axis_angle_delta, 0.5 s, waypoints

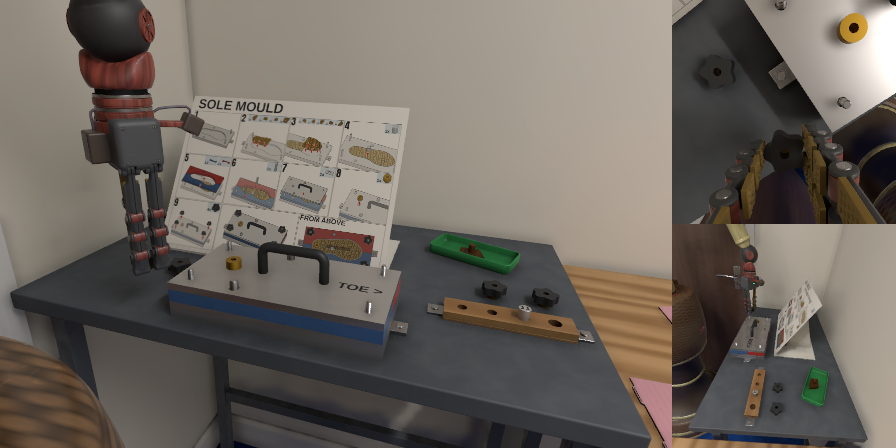R 459 101 83, 1 1 -100, -59 -81 -1, 33. Camera 17 -252 320, 92 19 -35, 21 -98 3

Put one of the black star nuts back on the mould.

position: -0.2 -5.9 1.7; rotation: -0.03 0.02 1.00 24.3; gripper: 2.4
